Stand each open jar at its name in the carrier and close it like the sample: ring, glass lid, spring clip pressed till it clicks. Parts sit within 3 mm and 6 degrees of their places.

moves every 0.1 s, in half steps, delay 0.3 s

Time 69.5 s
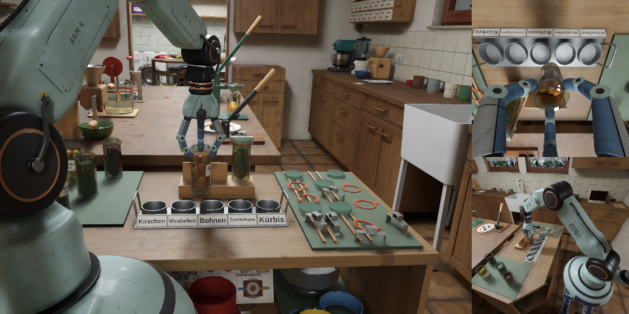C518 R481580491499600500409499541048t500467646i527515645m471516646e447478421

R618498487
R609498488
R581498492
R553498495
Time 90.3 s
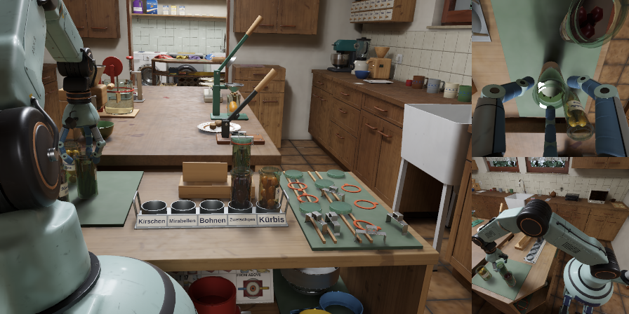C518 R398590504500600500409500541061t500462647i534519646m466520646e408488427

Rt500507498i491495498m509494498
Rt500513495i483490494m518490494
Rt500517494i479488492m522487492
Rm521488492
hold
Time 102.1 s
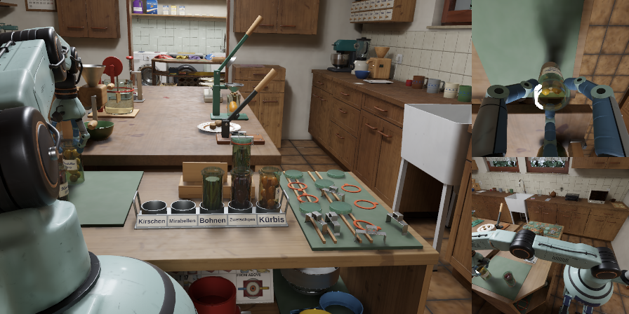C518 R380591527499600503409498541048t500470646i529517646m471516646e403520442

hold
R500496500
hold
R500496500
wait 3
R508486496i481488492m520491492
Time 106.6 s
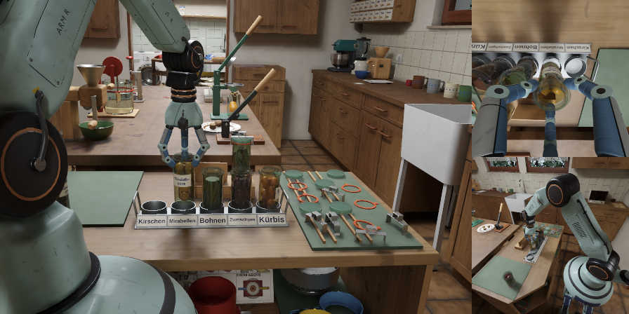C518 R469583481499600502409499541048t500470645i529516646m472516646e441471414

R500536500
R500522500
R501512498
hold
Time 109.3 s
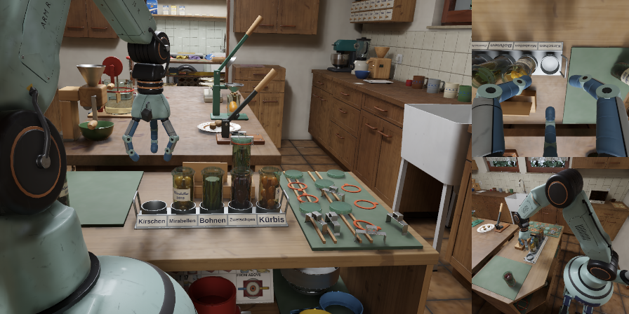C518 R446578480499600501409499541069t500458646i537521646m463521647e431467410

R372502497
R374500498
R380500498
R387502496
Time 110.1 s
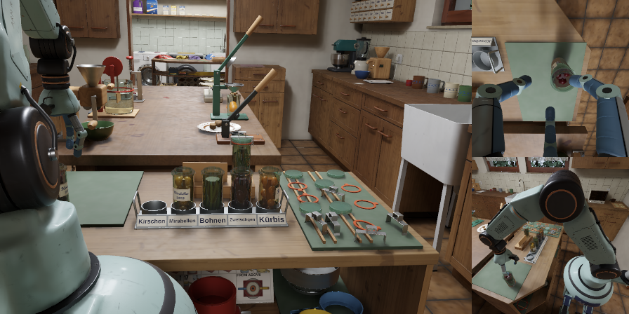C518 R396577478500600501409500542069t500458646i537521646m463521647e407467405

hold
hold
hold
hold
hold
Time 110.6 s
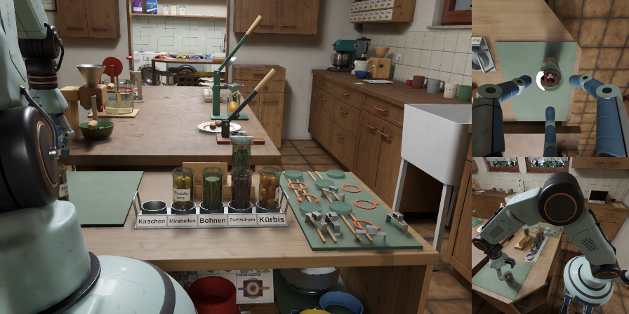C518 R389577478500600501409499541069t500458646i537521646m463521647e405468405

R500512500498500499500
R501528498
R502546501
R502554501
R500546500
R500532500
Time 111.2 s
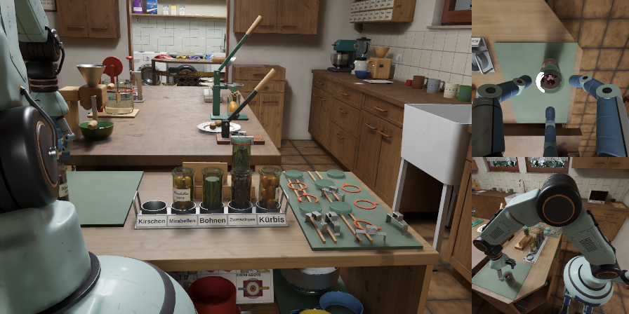C518 R389580478500600500409500542069t500458646i537521646m463521647e404470407

R501516498
hold
hold
Rt500505500i496498500m504498500
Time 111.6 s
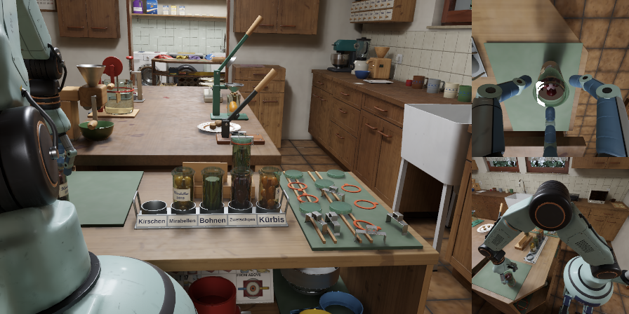C518 R389590478500600500409500542069t500458646i537521646m463521647e403473411

hold
Ri496498500m505498500
Rt500504500i496497500m505497500
Rt500504500i496497500m504497500
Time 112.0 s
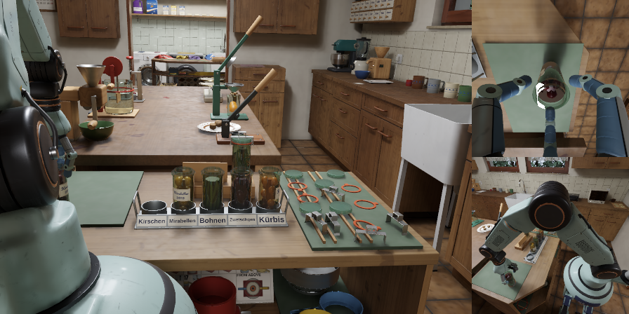C518 R389590478500600500409500541067t500459646i536521647m464521647e403473411

Rt500504500i496498500m500499500
Rt500504500i500501500m499500500
R500500500t500503499i495497498m507496498
Rt500509498i487492496m516491495
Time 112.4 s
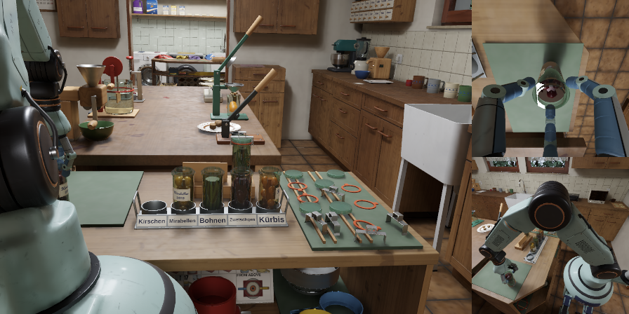C518 R389590478500600500409500541056t500465646i532518647m468518647e403473411

Rt500514495i479488492m523487491
Rt500516495i479488492
hold
Rt500515495i481490493
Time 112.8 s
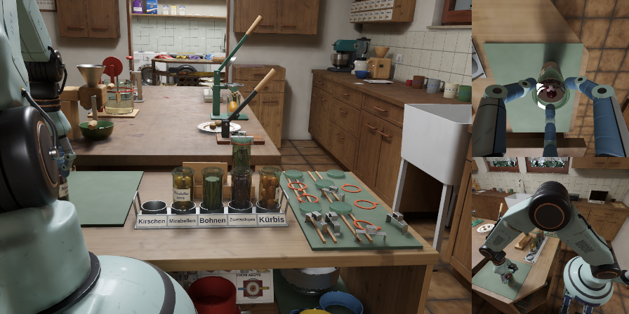C518 R389590478500600500409500541051t500467646i530516646m470517646e403473411

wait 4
R500496500
hold
hold
hold
R504484499
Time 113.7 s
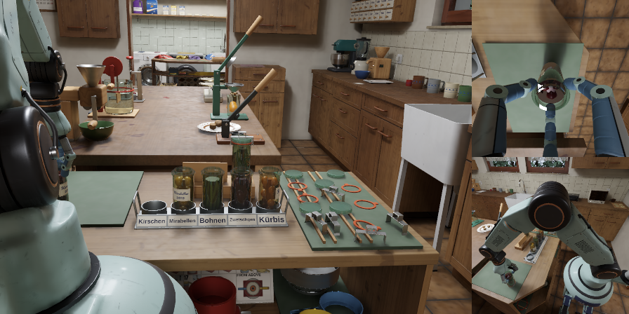C518 R389590478500600500409500541049t500468646i528516646m471517646e403473411

R513468500m519488493
R544458500
R576454500
R599456502
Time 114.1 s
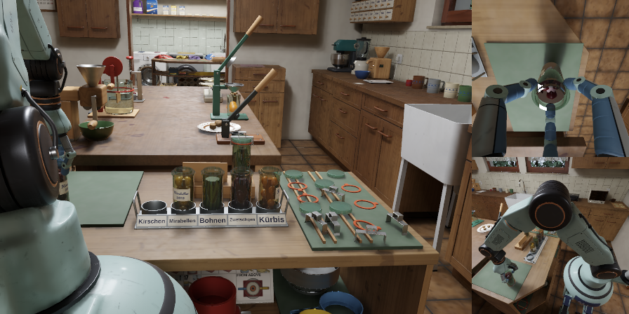C518 R390588478500600500409500541049t500468646i528516646m471517646e403473411

R607460502
R611464502
R611464502
R609466501499500497500
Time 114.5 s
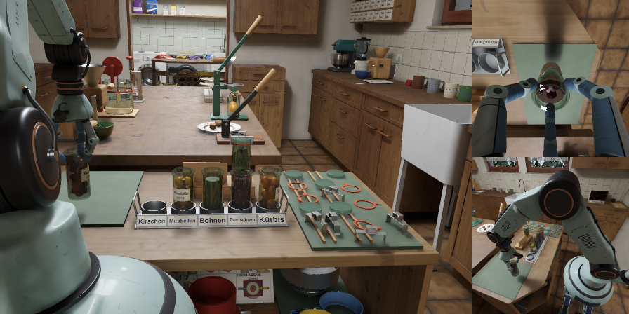C518 R407579478499600500409499541049t500468646i528516646m471516646e410468407

R611466502
R609470501
R603482501501500498500
R571526501
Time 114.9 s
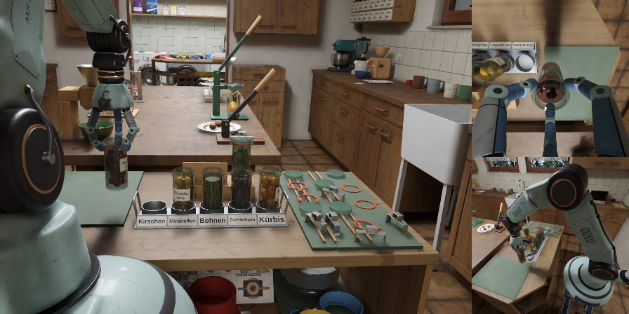C518 R431572479499600500409500541049t500468646i528516646m471516646e421464405

R537566502
R512566502
R502544501
R498520499i483490493m519488492
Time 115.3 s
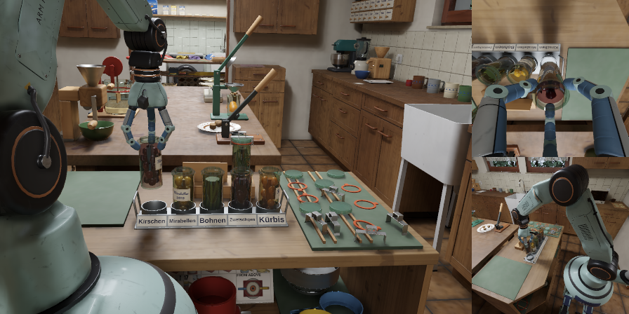C518 R449574479499600500409500541048t500468646i528515646m471516646e429464407

hold
hold
hold
hold
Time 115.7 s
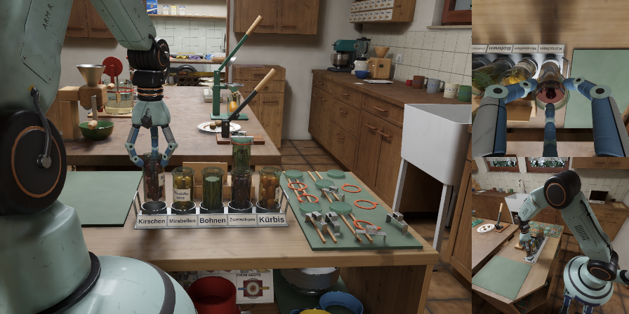C518 R450582479500600500409500541048t500468646i528515646m471516646e431468412

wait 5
R501500498
hold
R500498500
hold
R500500500
R500512500
R501526503501500503500
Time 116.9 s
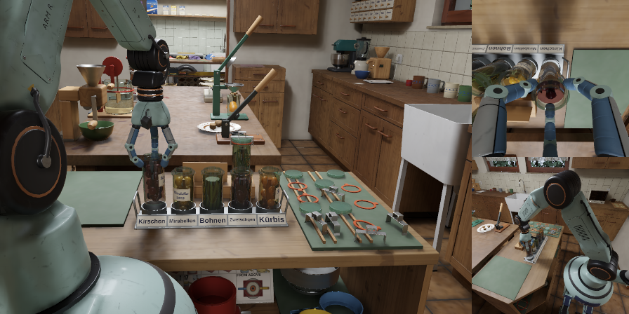C518 R450583479500600500409500541048t500468646i528515646m471516646e431468412

R501538503
R502542501
R501534498
R500522500
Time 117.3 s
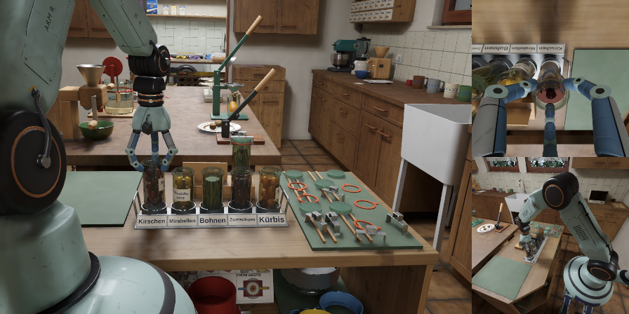C518 R450587479499600500409499541048t500468646i528515646m471516646e431469413

R500510500
R500510500
hold
hold
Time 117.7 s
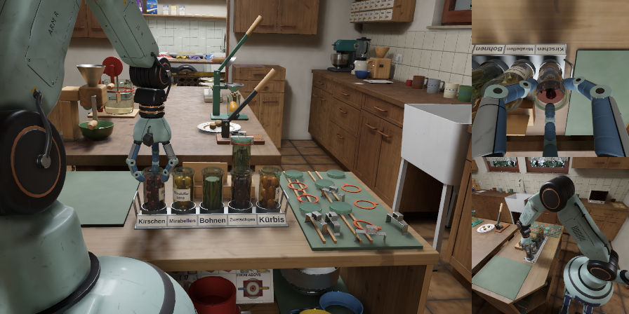C518 R450592479499600501409499541048t500468646i528515645m471516646e432472417

Rt500508498i491495498m509494498
Rt500501500i499500500m501500500
Rt500498500i502501500m498501500
R500510500t500496500i503502500m497502500
Rt500493500i505503500m495503500
Rt500494500i506504500m495503500
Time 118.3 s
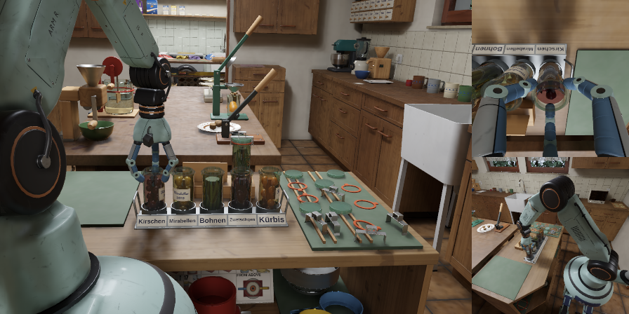C518 R450593479499600501409499541050t500467646i529516646m471517646e432472417

Ri504503501
Rt500498501m498501501
hold
hold
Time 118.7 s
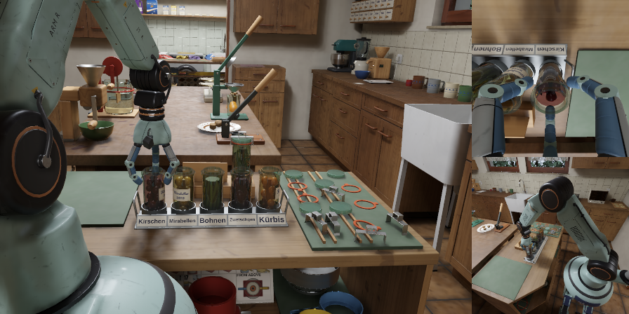C518 R450594479499600500409499541063t500460646i534519646m466519646e432473417

R500486500
R500468500
R501442498
R501418498
R501406498
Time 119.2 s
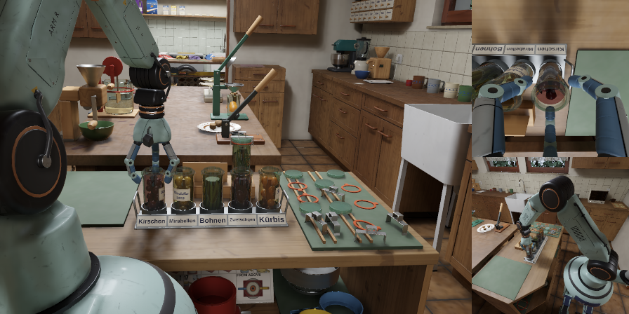C518 R450592479499600500409499541066t500459647i536520647m464520647e432472417

R500410500499500497500
R500430500
R498458499
R500482500
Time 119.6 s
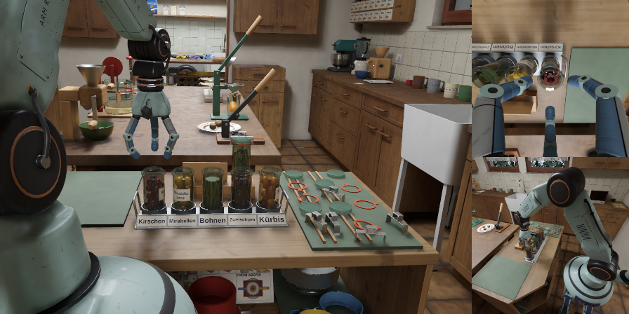C518 R450574479499600501409499541066t500459647i536520647m464520647e431466409

hold
hold
hold
hold
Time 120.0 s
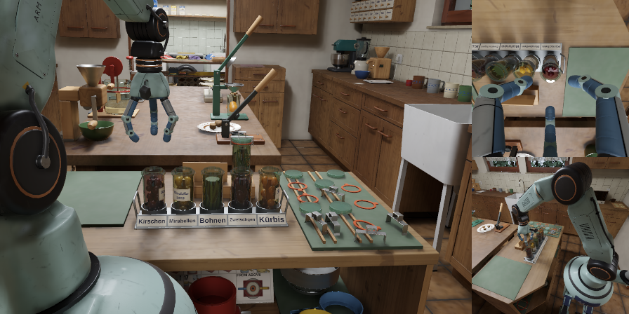C518 R450566479500600500409500541066t500459647i536520647m464520647e430463404

Rt500494502i505503502m495503502
Rt500481503i517510503m484510503
Rt500471501i528516501m473516501
Rt500468498i529517498m471517498
R500498500
Rt500489497
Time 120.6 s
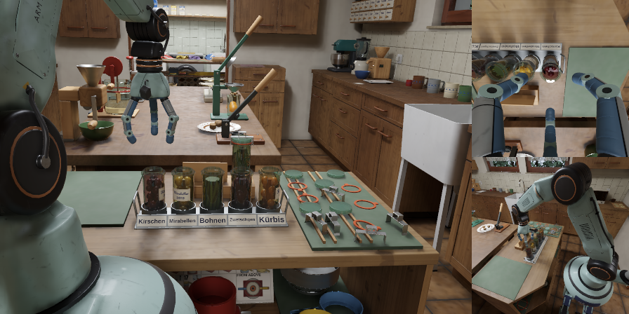C518 R450566479500600500409500541091t500446650i547527650m454527650e430463405

hold
hold
Rt500499500
Rt500511501i491495500m509495500
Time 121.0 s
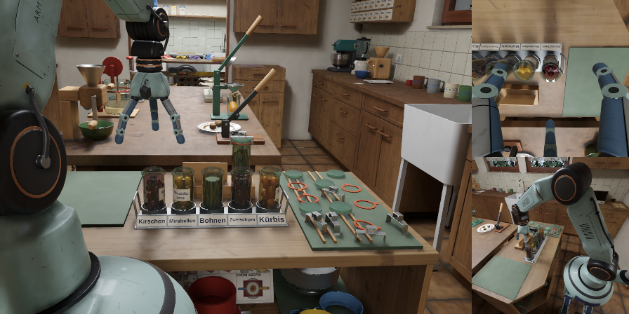C518 R450566479500600500409500541142t500419647i570540647m430541647e430463405

Rt500514500i490494499m510494499
Ri491495499m508495499
Rt500507499i491495499m508496499
Rt500505500i490494500m510495500
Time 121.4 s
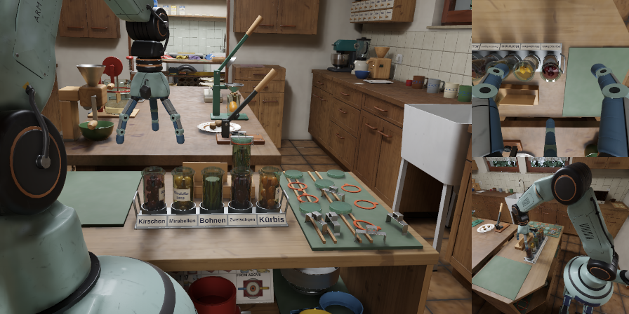C518 R450566479500600500409500541134t500425647i565537648m435537648e430463405

Rt500505500i489494500m510494500
Rt500505500i489494500m510494500
Rt500507500i489494500m510494500
Rt500508500i489494499m510494500
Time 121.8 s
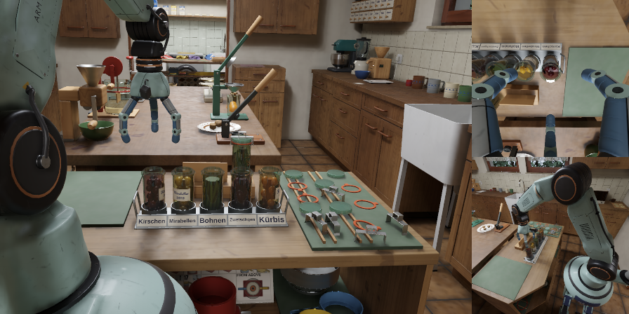C518 R450566479500600500409500541112t500435646i555531646m445532647e430463405

Rt500509500i490494495m510494497
Rt500509500i490494490m510494492
Rt500509500i489493488m511494488
Rt500511495i490494491m510494489
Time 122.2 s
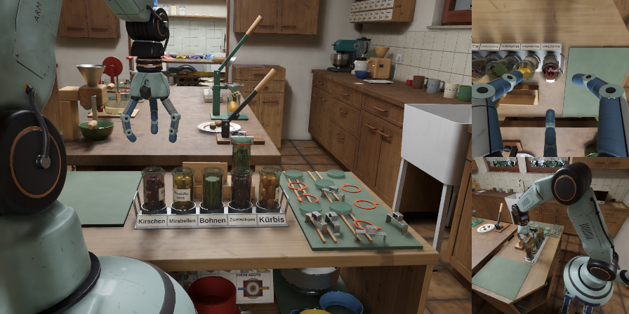C518 R450566479500600500409500541083t500444647i539523646m459524647e430463405

Rt500512492i490495496m510494494
Rt500512489i491495499m509495498
Rt500513491i490494500m511494499
Ri495497499m505497499
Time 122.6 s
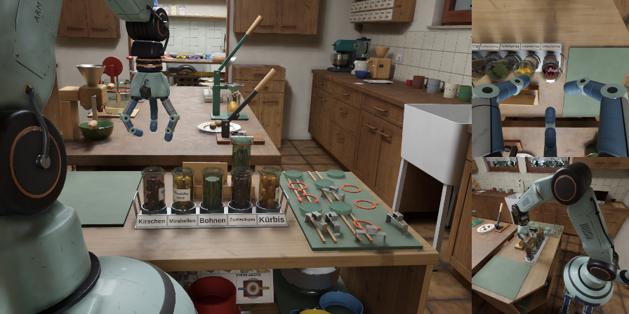C518 R450566479500600500409500541053t500458644i526515633m473516634e430463405

Rt500507497i495497499m505497499
Rt500505499m503498500
Rt500504500i498499500m503498500
Rt500506500
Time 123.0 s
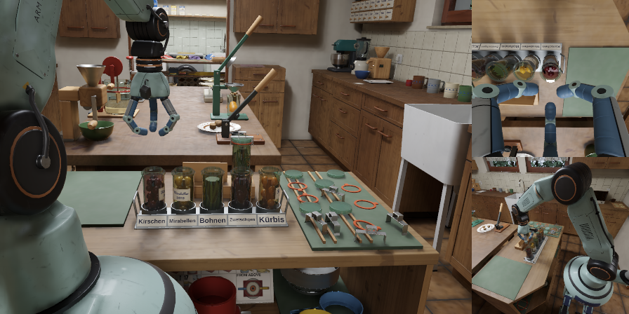C518 R450566479500600500409500541028t500472633i516509633m482510633e430463405

Rt500506500
Rt500505500
Rt500501499i498499499m503499499
Rt500504497i493496496m507496496
